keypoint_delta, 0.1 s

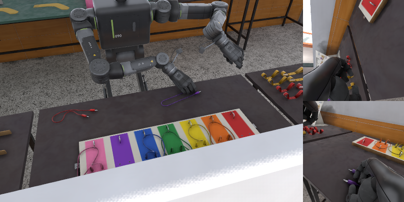R 200 745 965, 51 85 13, 50 -17 -85, 8, tips 17 30 106, 18 64 107, 6 44 73, -10 41 65, -22 39 59. L 420 642 1029, 48 83 28, -50 0 86, 13, tips 18 -27 106, 18 -67 108, 7 -43 74, -10 -40 66, -21 -40 60. Base. Camera 748, -1 65 76, 100 1 0

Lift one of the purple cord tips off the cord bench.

R500503500502500497497502504t500500499i500498499m500500501r500500501l500500500 L500500500502500496498500504t500500500m500500500r500500500l500500500 B500500500
